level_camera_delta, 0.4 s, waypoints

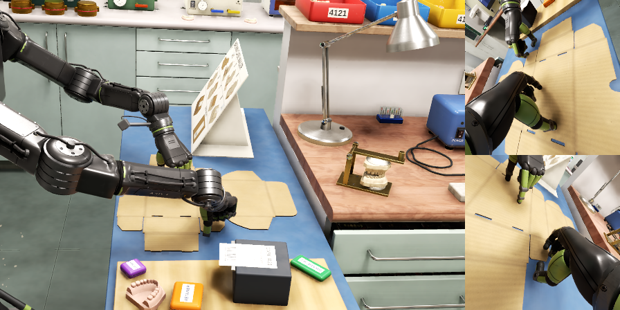R 8 768 1203, 4 99 12, 24 -13 96, 17, tips 17 25 106, 17 69 107, 6 43 74, -10 40 66, -21 39 60. L -108 762 1386, 5 100 3, -60 1 80, 56, tips 15 3 124, 14 -92 126, 7 -44 70, -9 -40 62, -21 -39 55. Base. Camera 778, 3 43 90, 100 -8 0

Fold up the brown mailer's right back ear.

R502501500500500500499t500500500i500500500m500500500r500500500l500500500 L497521504504500504498t500498500i501498500m500500501r499499501l500499502 B500500500
